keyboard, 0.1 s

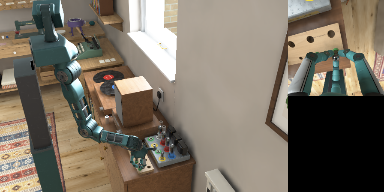R -54 1253 1268, 0 100 0, -42 0 -91, 15, tips 0 -16 152, 14 8 152, -14 8 152. Base. Camera 1295, -1 52 85, 100 2 0

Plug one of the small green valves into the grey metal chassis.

> r4 x15 middle 0 0 1
